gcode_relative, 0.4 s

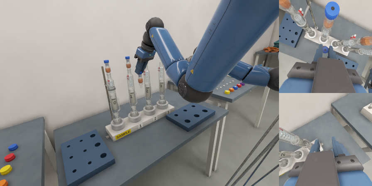R 572 -221 285, 69 -32 -64, -42 -91 0, 42. L 609 101 369, 48 10 -87, 19 -98 -1, 21. Camera 41 509 533, 76 -53 -39, -60 -80 -9

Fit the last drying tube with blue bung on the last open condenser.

T2 G91 G1 X17.5 Y-82.9 Z47.7 A0.0 B0.0 C0.0 S12.3
